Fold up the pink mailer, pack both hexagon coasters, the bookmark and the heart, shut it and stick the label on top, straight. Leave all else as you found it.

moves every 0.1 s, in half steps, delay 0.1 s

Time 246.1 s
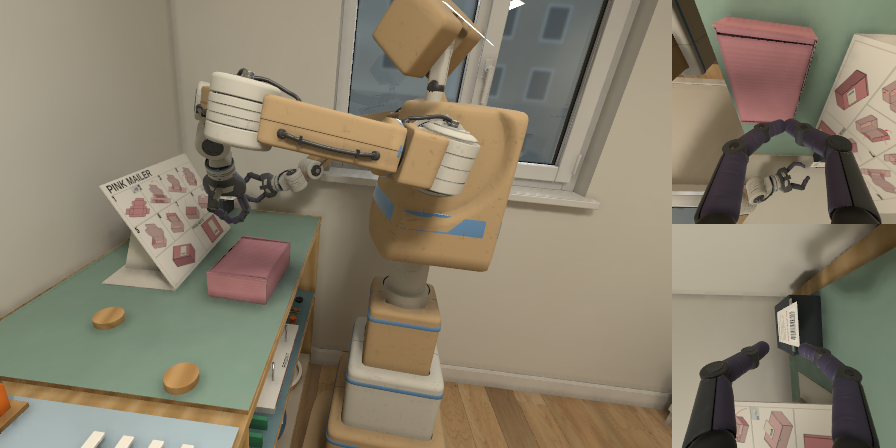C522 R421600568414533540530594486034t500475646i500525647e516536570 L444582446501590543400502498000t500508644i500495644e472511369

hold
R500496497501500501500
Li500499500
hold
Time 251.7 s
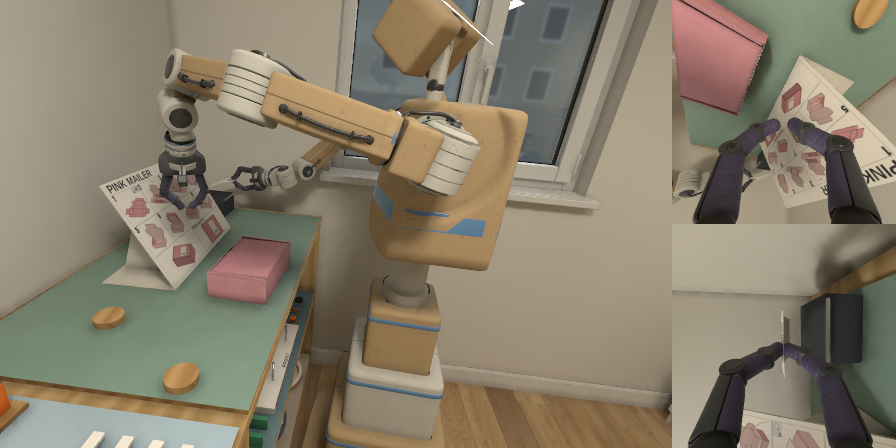C522 R411590569411523540521597492000t500493645i500504646e514537568 L418571440485593534409501459007t500512646i500488646e473504383

R534454398502488490500
R532462392502488487500
R529470392501488486500
R528476388501488486500
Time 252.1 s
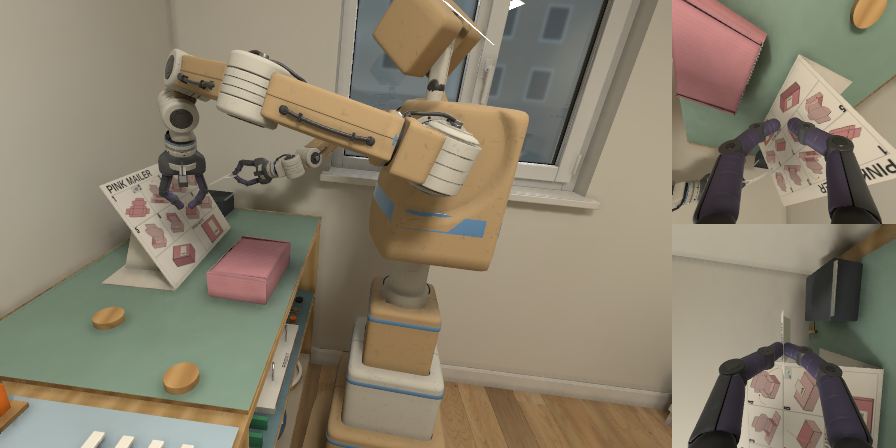C522 R417582552410528534528596494000t500493645i500504646e515531570 L418571440484593535409500458007t500512646i500488646e473504382

R527480384501486486500
R525486385501486486500
R524490384501486486500
R522494388501488489500
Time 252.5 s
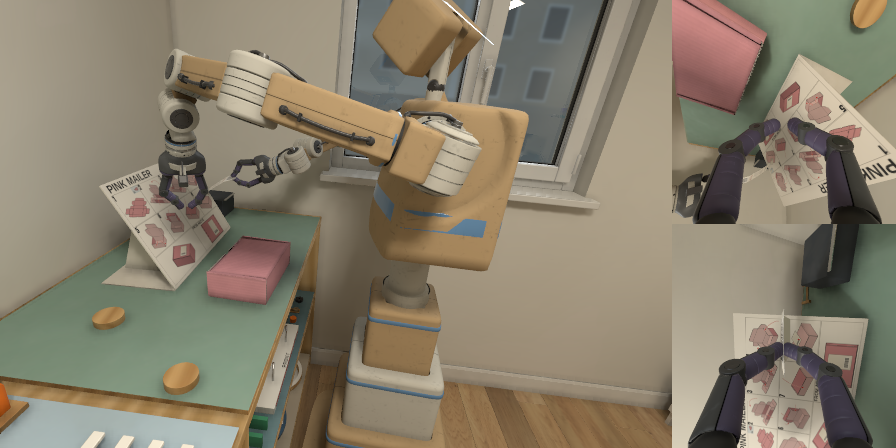C522 R423577526411538524539592499000t500493645i500504646e513540566 L418571440484593534409500458007t500512646i500488646e473504382

R519496388501488489500
R518500386502488487500
R517504388501488486500
R515506386502488487500
